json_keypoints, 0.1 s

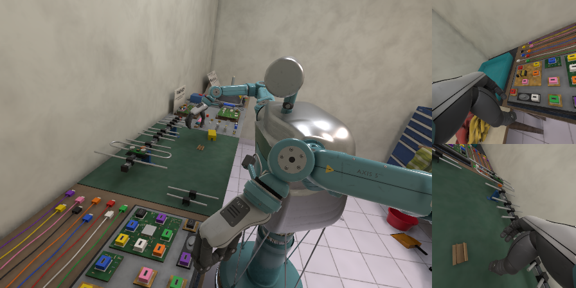R 418 -459 897, 1 0 -100, 90 43 1, 58, tips 15 11 124, 24 83 125, 6 84 126. L 385 471 1017, 0 0 -100, -86 -50 0, 21, tips 15 -22 124, 15 -72 125, 7 -43 74. Base. Camera 451 733 1376, -12 -89 -44, -99 7 14
{"right": {"points": [416.9, -458.4, 1017.1, 382.7, -475.5, 896.8, 453.3, -442.3, 897.4], "thumb": [14.8, 10.6, 124.4], "index": [24.1, 83.4, 125.2], "middle": [6.4, 83.8, 125.6]}, "left": {"points": [385.0, 471.4, 1136.6, 367.5, 461.1, 1016.6, 402.7, 481.6, 1016.6], "thumb": [15.3, -21.8, 124.2], "index": [14.9, -72.1, 125.4], "middle": [6.7, -43.1, 74.1]}, "base": [0.0, 0.0, 0.000]}

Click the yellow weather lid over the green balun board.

{"right": {"points": [379.4, -497.3, 1004.4, 341.2, -509.8, 884.4, 418.2, -486.6, 884.4], "thumb": [14.9, 9.1, 124.4], "index": [24.1, 84.5, 125.2], "middle": [6.4, 84.8, 125.6]}, "left": {"points": [385.2, 471.4, 1136.1, 367.7, 461.3, 1016.1, 402.8, 481.7, 1016.1], "thumb": [15.5, -22.0, 124.2], "index": [15.0, -72.2, 125.7], "middle": [6.6, -43.2, 73.6]}, "base": [0.0, -0.1, 0.000]}
